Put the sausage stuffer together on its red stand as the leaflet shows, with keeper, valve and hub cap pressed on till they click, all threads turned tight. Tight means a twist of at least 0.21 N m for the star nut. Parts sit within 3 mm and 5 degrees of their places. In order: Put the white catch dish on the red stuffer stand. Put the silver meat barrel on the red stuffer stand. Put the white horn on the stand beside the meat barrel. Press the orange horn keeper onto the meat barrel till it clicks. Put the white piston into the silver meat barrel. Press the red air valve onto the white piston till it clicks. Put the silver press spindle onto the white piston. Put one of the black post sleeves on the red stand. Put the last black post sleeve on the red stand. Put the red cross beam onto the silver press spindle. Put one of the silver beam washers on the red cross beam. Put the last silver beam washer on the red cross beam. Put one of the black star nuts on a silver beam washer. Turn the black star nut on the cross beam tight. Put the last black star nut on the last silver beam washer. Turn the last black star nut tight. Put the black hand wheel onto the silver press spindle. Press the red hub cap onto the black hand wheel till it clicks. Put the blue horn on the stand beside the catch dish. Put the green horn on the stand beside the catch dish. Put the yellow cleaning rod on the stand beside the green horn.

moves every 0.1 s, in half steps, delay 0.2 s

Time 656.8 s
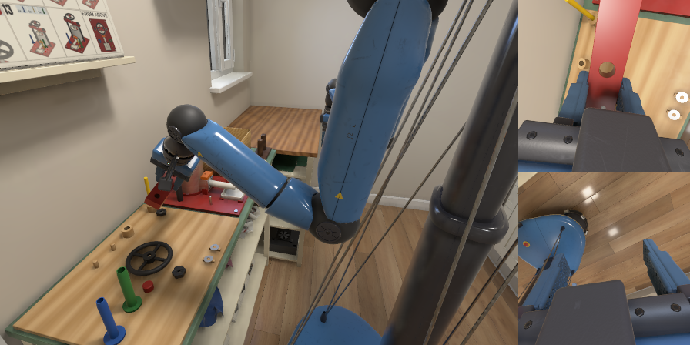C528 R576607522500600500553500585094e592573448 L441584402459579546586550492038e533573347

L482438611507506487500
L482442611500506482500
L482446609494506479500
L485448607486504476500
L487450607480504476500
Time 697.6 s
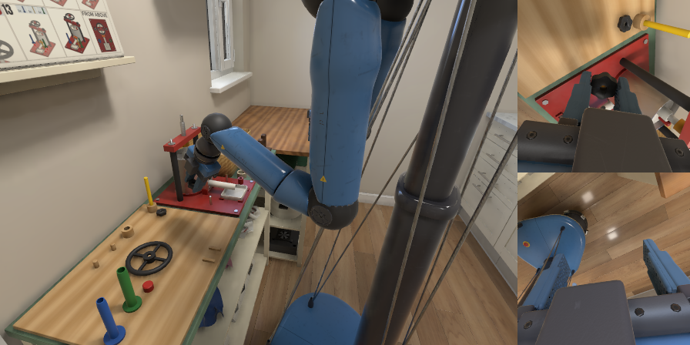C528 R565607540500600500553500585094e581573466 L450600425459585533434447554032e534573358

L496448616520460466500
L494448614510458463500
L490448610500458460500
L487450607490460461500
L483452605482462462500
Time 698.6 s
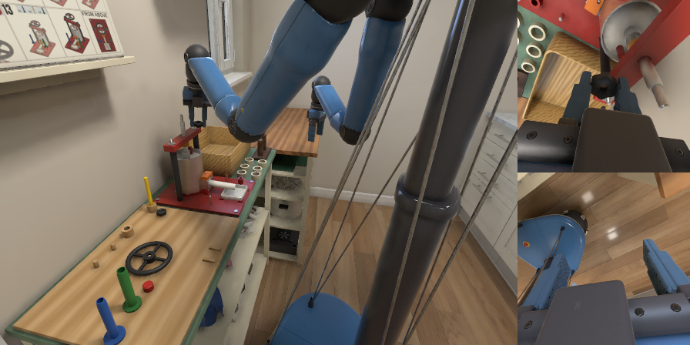C528 R565607540500600500553500585094e581573466 L444573484490598514402493482032e491548415

L477488530489494493500
L484496516494498495500
hold
hold
L500500498
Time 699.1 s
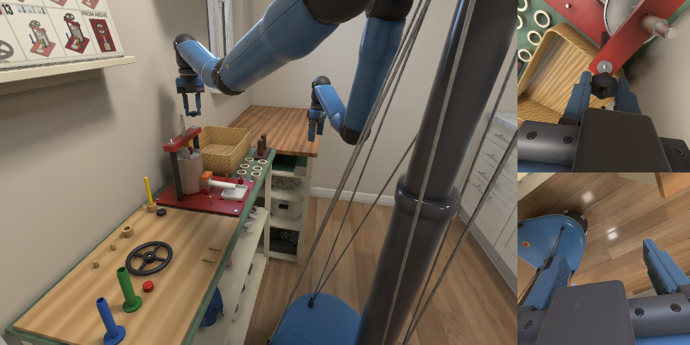C528 R565607540500600500553500585094e581573466 L438569495500600499404500473032e482524430

hold
hold
hold
L500506500
L500510500502500502500
L498510500
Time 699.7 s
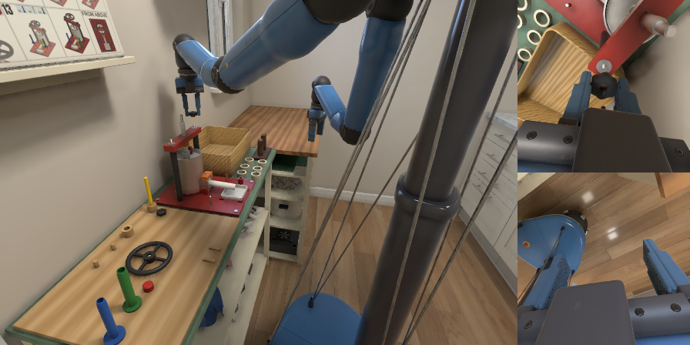C528 R565607540500600500553500585094e581573466 L438569495500600500404500473032e482524430

L500510500
L500510500
L500510500
L500510500
L500512500
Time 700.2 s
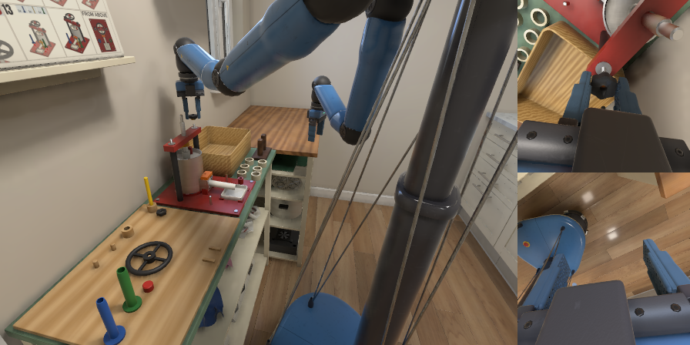C528 R565607540500600500553500585094e581573466 L438572496500600500404500473032e482525430

L500512500
L500510498
L500510498
L500510500
L500510500
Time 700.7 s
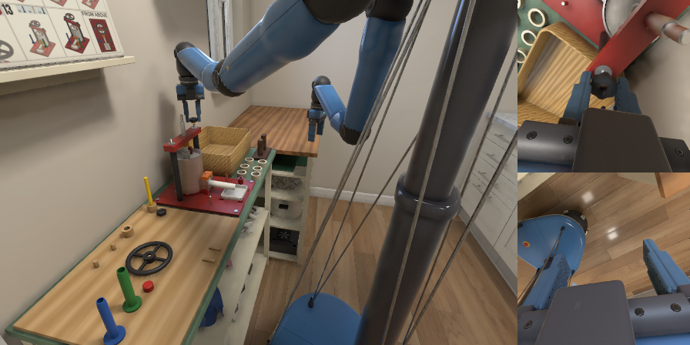C528 R565607540500600500553500585094e581573466 L438575496500600500404500473032e482526430

L500510500
L500512500
L500510500
hold
hold
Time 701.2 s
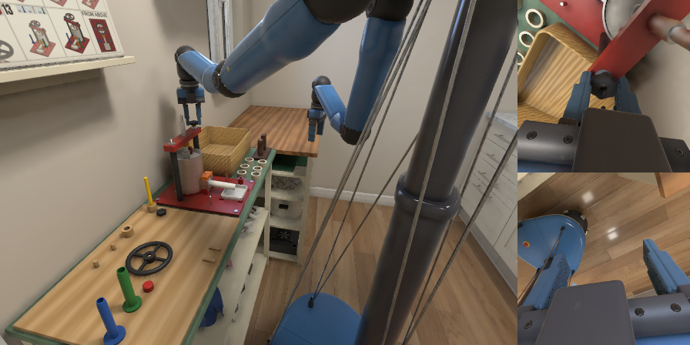C528 R565607540500600500553500585094e581573466 L438578495500600500404500473032e482526429

L500502500500548500500
L500504500500596500500
L500504500500614500500
L500504500500616500500
L500504500500616500500
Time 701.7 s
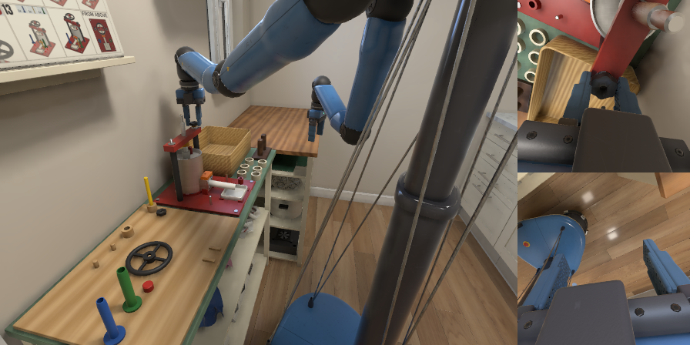C528 R565607540500600500553500585094e581573466 L438578495500600500402500519032e482526429

L500504500500616500500
L500504500500616500500
L500504500500616500500
L500504498500616500500
L500504498500616500500
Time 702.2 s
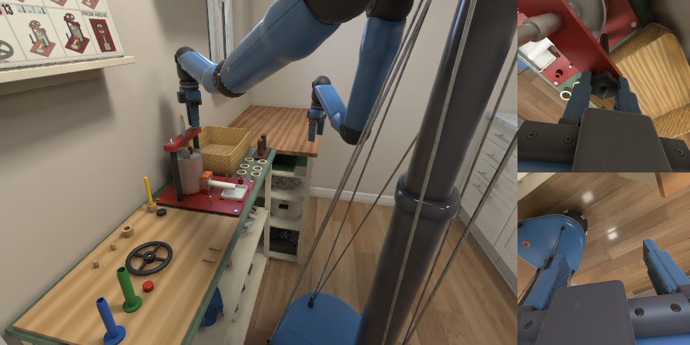C528 R565607540500600500553500585094e581573466 L438578495500600500461500592032e482526429

L500504498500616500500
L500504498500616500500
L500504498500616500500
L500504498500616500500
L498504498500616502500
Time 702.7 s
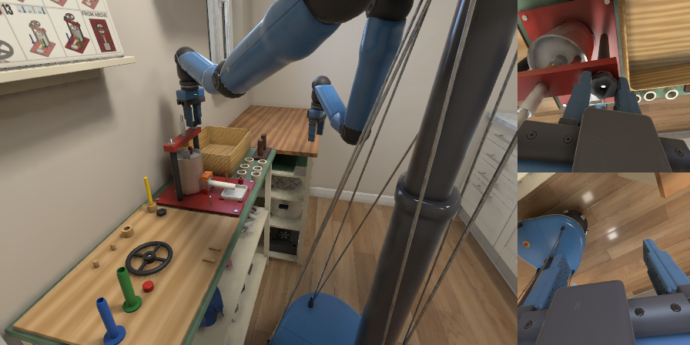C528 R565607540500600500553500585094e581573466 L438578495500600500564500577032e482526429

L498504500500616502500
L498504500500616500500
L498504500500616502500
L498506500500616502500
L498506500500616502500
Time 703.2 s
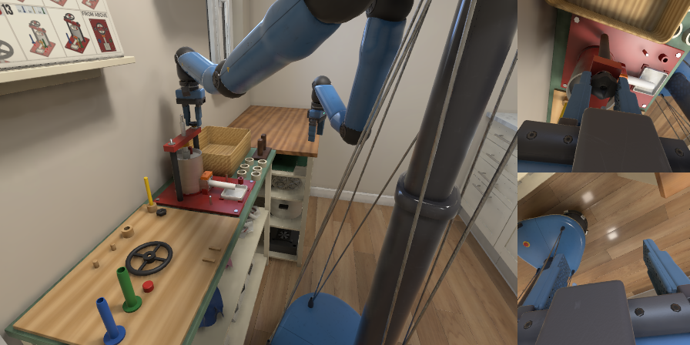C528 R565607540500600500553500585094e581573466 L438578495500600500598500479032e482526429

L498506500500616502500
L498506500500616502500
L498506500500616502500
L498506500500616502500
L498506500500616502500
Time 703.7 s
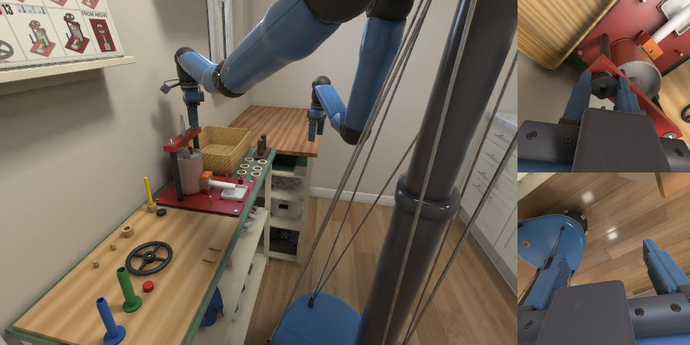C528 R565607540500600500553500585094e581573466 L438579495500600500526500403032e482526429

L500506500500610500510
L500506500500570500500
L498506500500528502500
hold
hold
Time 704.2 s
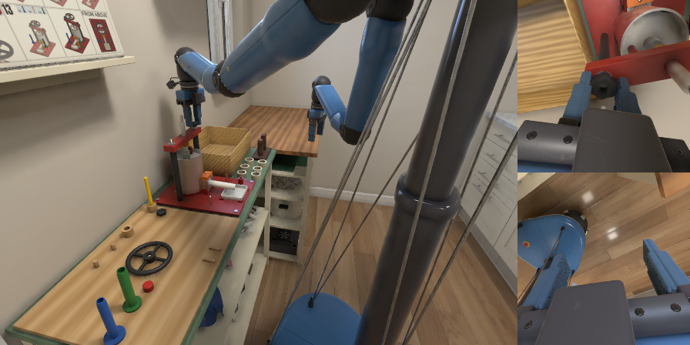C528 R565607540500600500553500585094e581573466 L438579495500600500437500422032e482526429

L500500502500500500500
hold
hold
hold
hold
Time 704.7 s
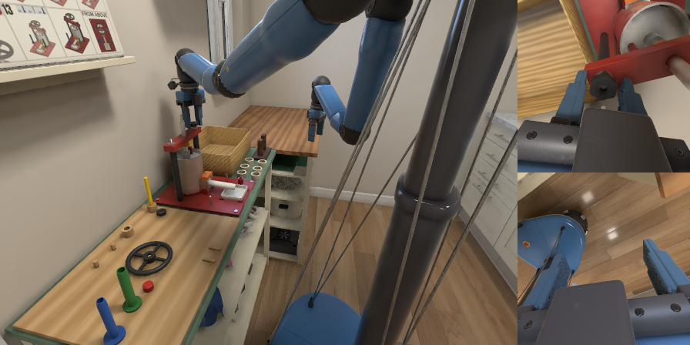C528 R565607540500600500553500585094e581573466 L437579496499600500434500424042e482526429

hold
L500500498500452500500
L500500498500404500500
L500498498502388500500
L500498498502386500500
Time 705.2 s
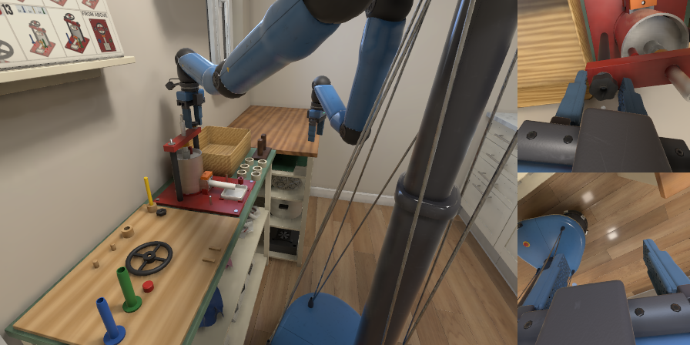C528 R565607540500600500553500585094e581573466 L438579495499600500455500411042e482526429

L500500498500384500500
L500500500500386500500
L500498500500386500500
L500498500500386500500
L502498500500386500500
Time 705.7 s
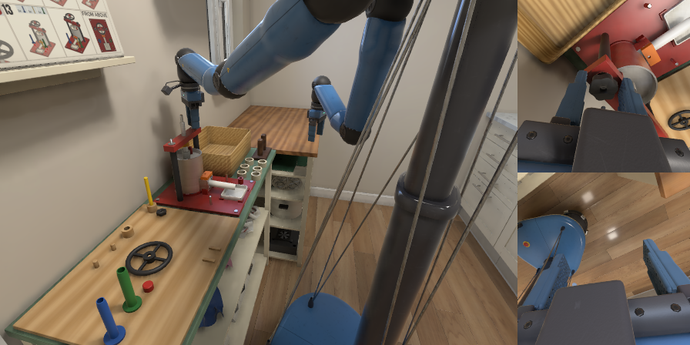C528 R565607540500600500553500585094e581573466 L438579495499600500558501418042e483527429

L502498498502386500500
L502500498502386500500
L500500500500384498500
L500500500500384498500
L500498500500386500500
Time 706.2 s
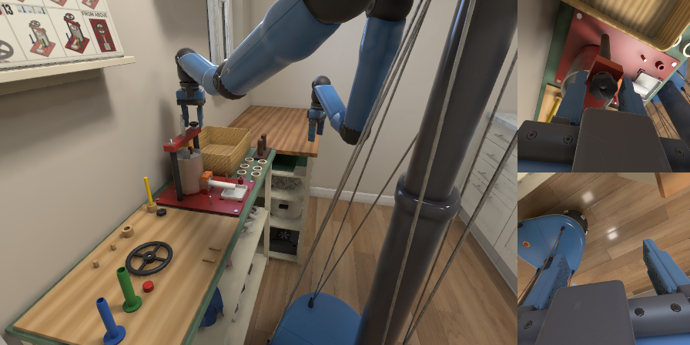C528 R565607540500600500553500585094e581573466 L438579495499600500599501513042e483527429

L502500500500386500500
L500498500500386500500
L500500500502386500500
L500498500502386500500
L500500500500386500500
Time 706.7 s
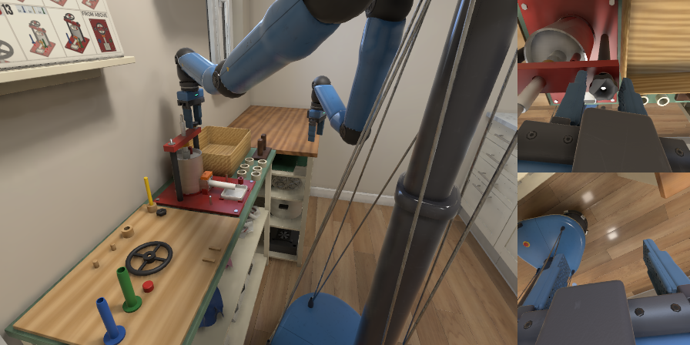C528 R565607540500600500553500585094e581573466 L438579495500600500534500594042e482526429

L500498500500386500500
L500500500500384500500
L500500500502386500500
L500498500502386500500
L500498498500392500460
